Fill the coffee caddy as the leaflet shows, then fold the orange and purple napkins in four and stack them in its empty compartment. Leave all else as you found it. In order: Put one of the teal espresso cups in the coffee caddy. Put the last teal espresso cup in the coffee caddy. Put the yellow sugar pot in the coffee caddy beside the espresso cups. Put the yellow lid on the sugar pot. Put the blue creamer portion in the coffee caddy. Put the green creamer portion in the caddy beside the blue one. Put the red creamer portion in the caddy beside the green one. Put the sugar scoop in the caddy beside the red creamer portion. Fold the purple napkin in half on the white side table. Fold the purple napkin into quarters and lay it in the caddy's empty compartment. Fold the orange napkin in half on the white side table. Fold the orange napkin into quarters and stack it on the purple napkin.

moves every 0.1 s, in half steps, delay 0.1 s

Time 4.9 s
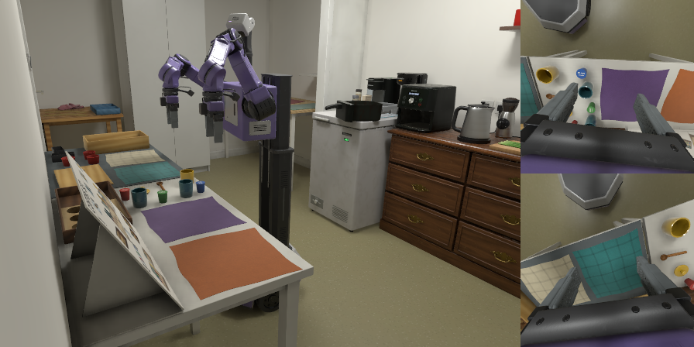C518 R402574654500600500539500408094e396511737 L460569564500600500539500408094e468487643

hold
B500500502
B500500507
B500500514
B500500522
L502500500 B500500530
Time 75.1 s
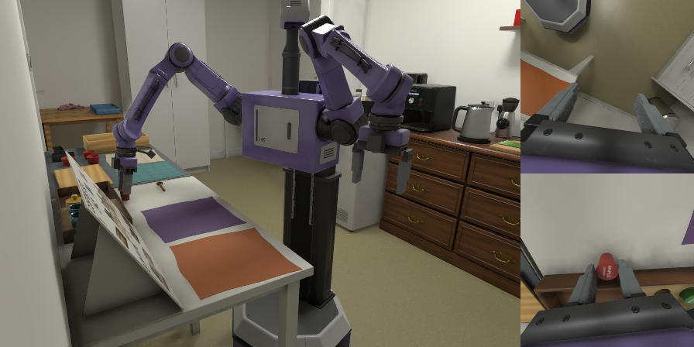C518 R378617558488599490563500422037e424502606 L567569445500600500575500434094e539486520

R500500500500500500497
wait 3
R502482500
R502462500
R501430494e522474531
R499408484
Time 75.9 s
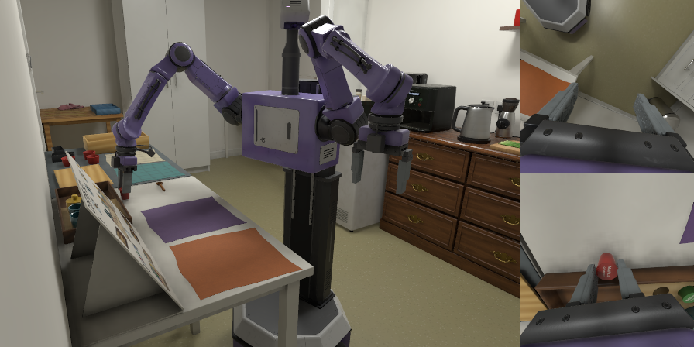C518 R378615558488599491563500422035e425501607 L566569445500600500575500434094e539486520

R497412452
R494436422
R494476396
R491510382
R492530377
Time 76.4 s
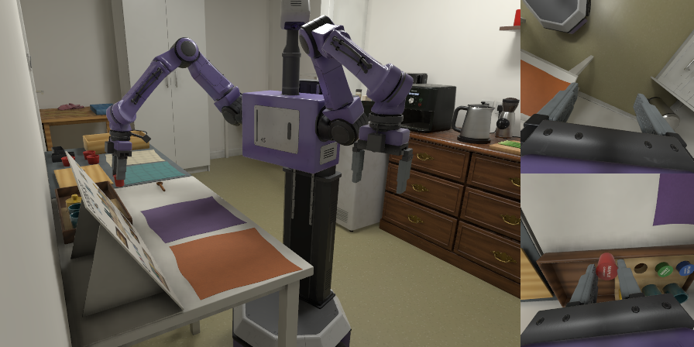C518 R377601548488599491563500422035e428498605 L567569445500600500575500434094e539487520

R493538383
R495538405
R498534433
R499524462
hold
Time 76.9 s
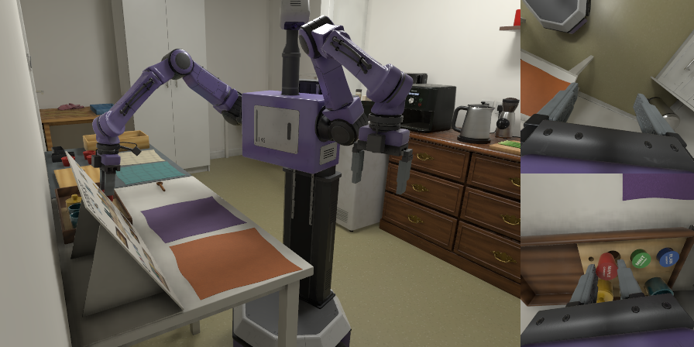C518 R376607527489599491563500422035e425508588 L567569445500600500575500434094e539487520

hold
hold
hold
R500502500
R500506500
R500510500
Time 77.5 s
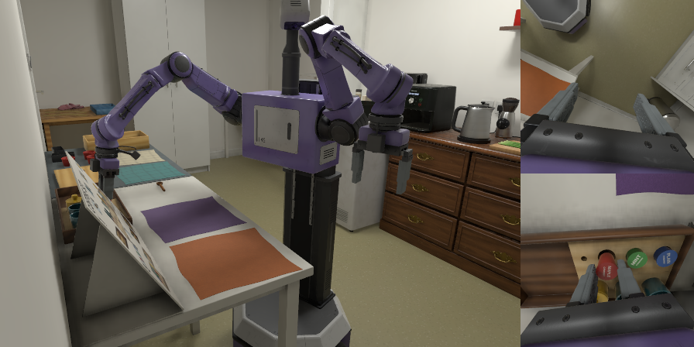C518 R376609525488599490563500422035e425509586 L567569445500600500575500434094e539487520

R500512500
R500514500
R500514500
R500514500
R500514500
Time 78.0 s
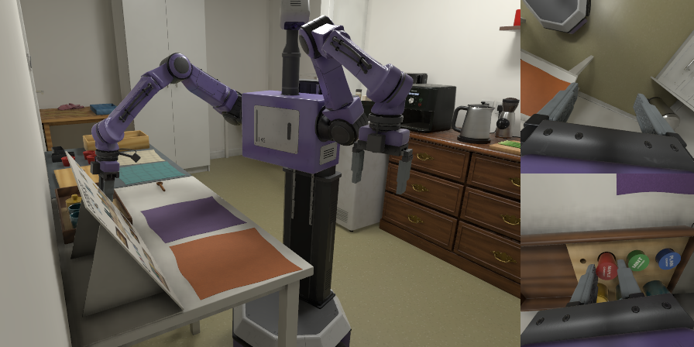C518 R376611525488599491563500422035e425511585 L567569445500600500575500434094e539487520

R500514500
R500514500
R500514500
R500514500
R500512500500500500509
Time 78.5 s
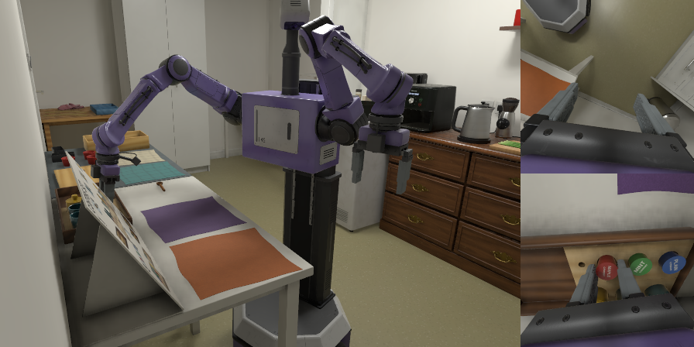C518 R376614524488599491563500422035e424512584 L567569445500600500575500434094e539487520

hold
hold
hold
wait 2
R500478502
R503456508500496500497
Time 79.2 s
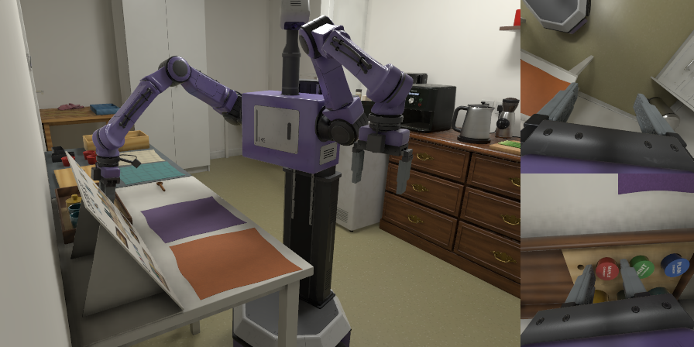C518 R375616524488599491563500422044e424513584 L567569445500600500575500434094e539487520

R511438527500486500500
R521436551502472500497
R527454570502460500500e497454588
R531480580502454498497
R533502583502450498500
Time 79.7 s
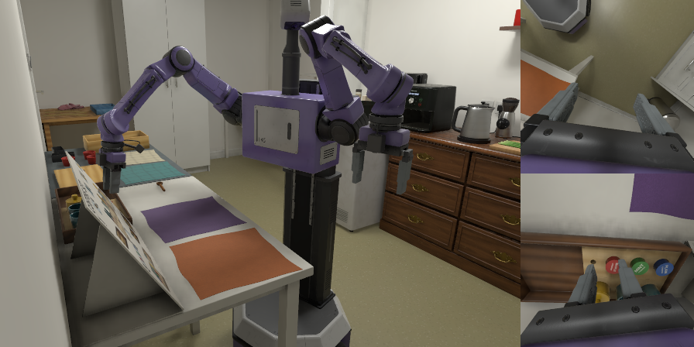C518 R379605532489599489574501433034e425505593 L567569445500600500575500434094e539487520

R533514583502450498497
R535516583502450500500
R536518585502450500497
R536518585502450500500
R536518585502450500500
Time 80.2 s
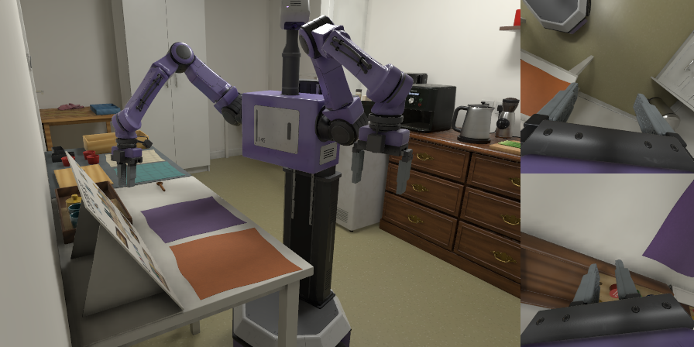C518 R385607550494599487593501462029e423502611 L567569445500600500575500434094e539486520

R536518585502450500500
R536518585502450500500e500514591
R536518585502450498500
R536518585502450498497
R536518585502450500500e519508570
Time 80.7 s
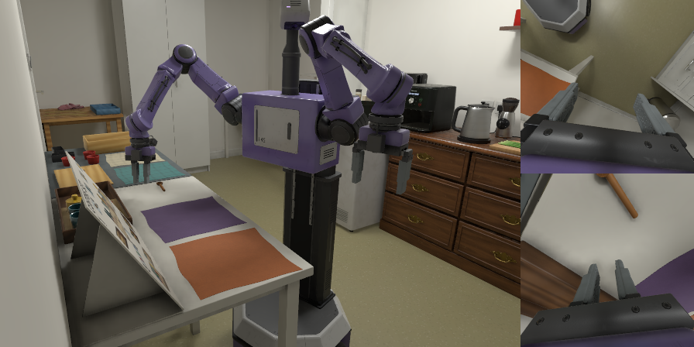C518 R392611567499599486600501497029e423503630 L567569445500600500575500434094e539486520

R536518585502450500500e535472524
R536518585504450499500e549444479
R533516583504452499500e552434452
R528514576502456502500e545448453
R522512565502462502500e534464465
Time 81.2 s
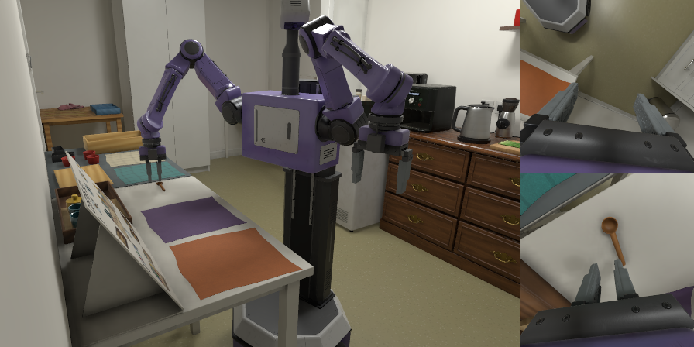C518 R400615584504599488595500531026e430498635 L567569445500600500575500434094e539487520

R514508544e521480480
R508504523500486500500e510490488
Re503496493
R500500502
hold
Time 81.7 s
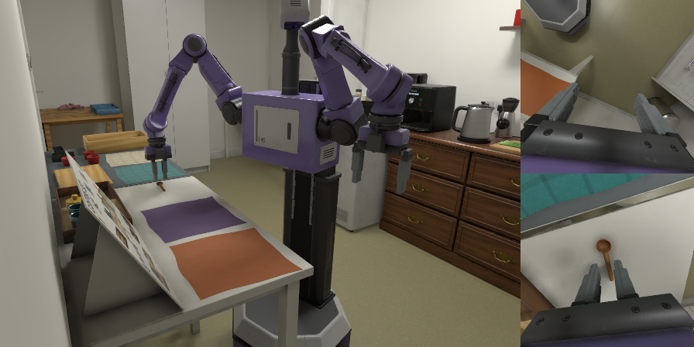C518 R402616591505599489590500545026e435493631 L567569445500600500575500434094e539486520

hold
hold
R502516500
R502532500
R502546500
R500546500
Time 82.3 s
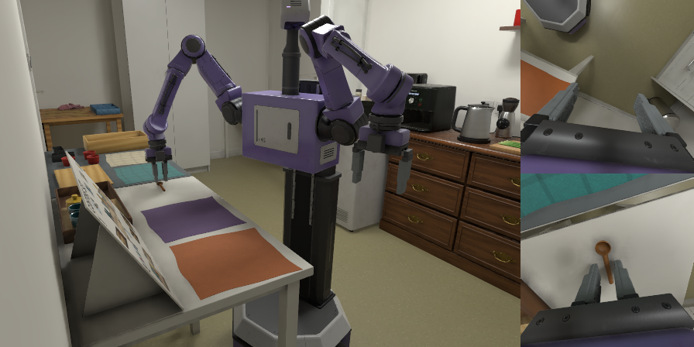C518 R402619591505599489589500545026e433494630 L567569445500600500575500434094e539486520

R500532500
R500516500
R500506500
R500502500500500500474
hold
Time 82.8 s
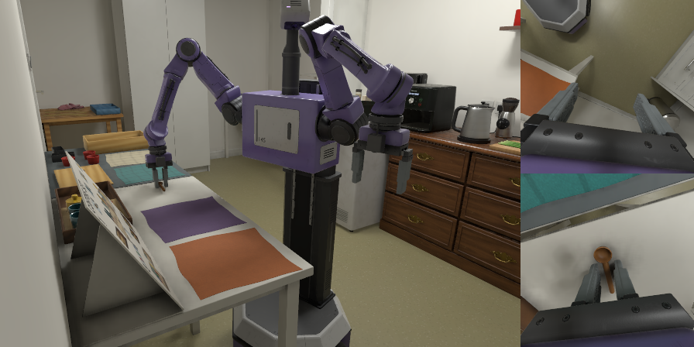C518 R402624591505599489589500545025e429497627 L567569445500600500575500434094e539486520

hold
hold
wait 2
R500480500
R500458500502498500500
R498440498508486499500
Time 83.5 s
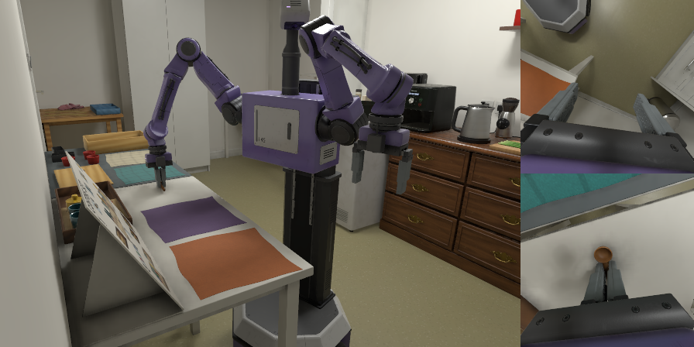C518 R402623591505599489589500545009e429497627 L566569445500600500575500434094e539486520

R497438496514472500500
R497452494518460499500
R495468495522456498500
R495482495522454498500
R493488495522454500500
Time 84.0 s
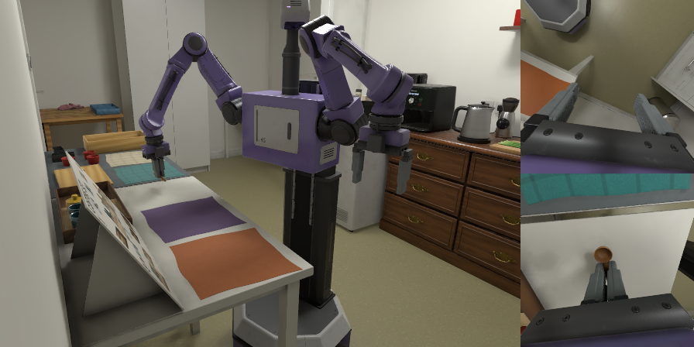C518 R402613590507600501578494563009e435492627 L567569445500600500575500434094e539486520

R493490493522454500500
R493492495522452500500
R493492493522452500500
R493492493522452498500
R493492493522454498500
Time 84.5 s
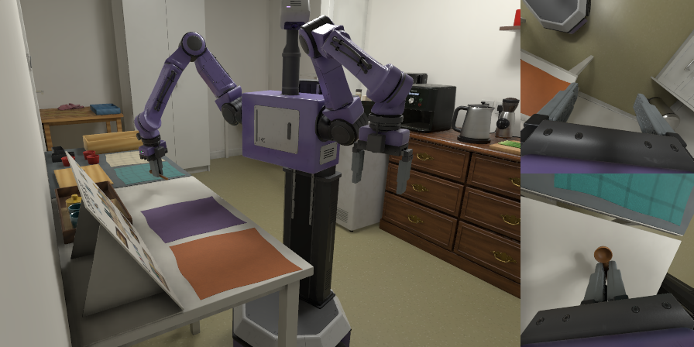C518 R400611589504598519553482583009e434492619 L567569445500600500575500434094e539486520

R491492494522454500500
R491492494522454500500
R490492492523454502500
R490492490521452502500
R487490486521452502500
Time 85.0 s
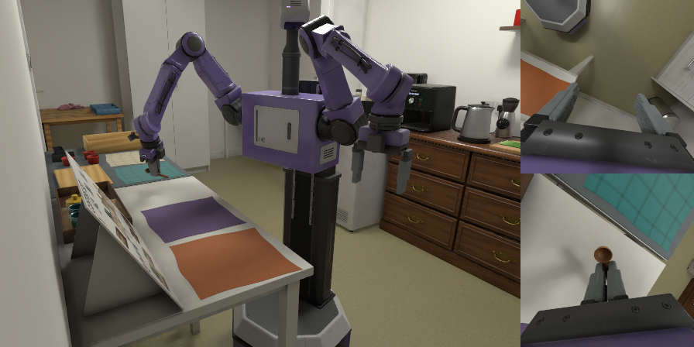C518 R398609588495594534524468592009e434492610 L567569445500600500575500434094e539486520

R485490484519452505500
R482490481518452507500e510498474
R482490479514450510500
R481488475510450512500
R480488469507450515500
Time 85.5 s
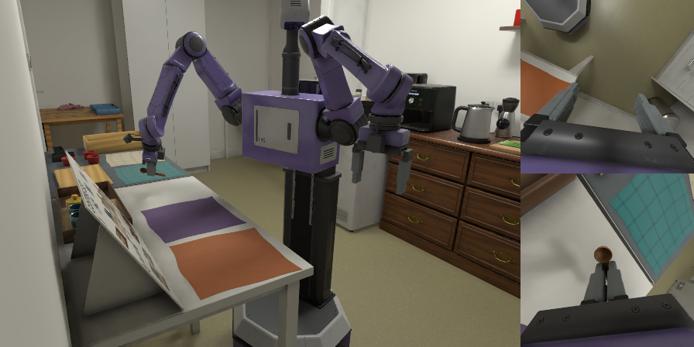C518 R395607584478588541494456590009e436492604 L567569445500600500575500434094e539487520

R478488465501452518500
R474486458496454523500
R473486452488458526500
R472486448481462528500
R472486446475468529500e534486486
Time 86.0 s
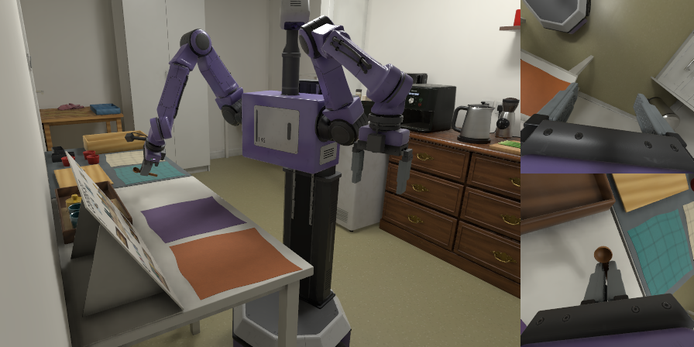C518 R390605576453583529472455585009e441490600 L567569445500600500575500434094e539487520

R472484444469472530500
R474486444464474529500
R476486443464474529500e504496499
R476484443464474529500e475504521
R476484443463476529500e450514537
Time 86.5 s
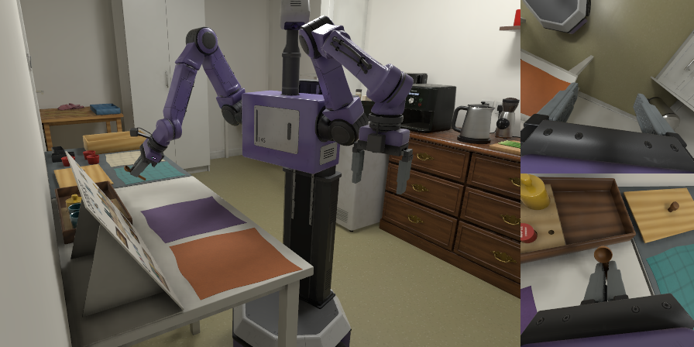C518 R384602565433575501464466587009e447488596 L567569445500600500575500434094e539487520

R473484440463478531500e436526542
R472484436461482533500e429536535
R472484434461484533500e427544521
R470484432460488536500
R468486433460492536500
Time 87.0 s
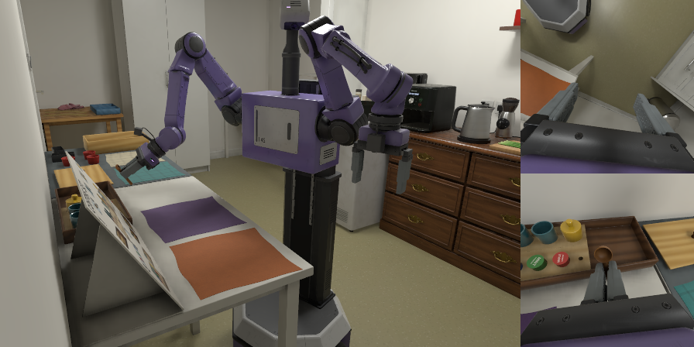C518 R379599553421555475458480589009e435493603 L567569445500600500575500434094e539487520

R467490431460498538500
R467494431462504537500
R467500431462506537500
R468508437464508535500
R477526451472506527500e463586444
